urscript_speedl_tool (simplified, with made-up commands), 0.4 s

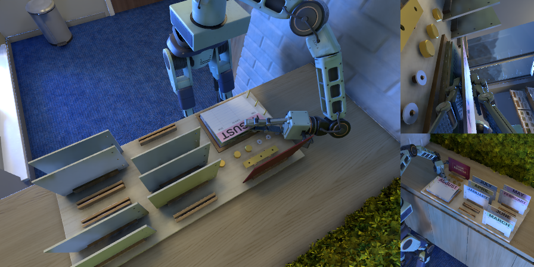R 192 621 384, -99 12 7, -12 -99 1, 15. Base. Camera 687, 2 87 49, 100 -3 0

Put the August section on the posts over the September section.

speedl(in_tool([0.002, -0.003, -0.014, 0.04, 0.05, 0.03]), a=5)
rq_move(237)
set_base([0.000, 0.000, 0.000])
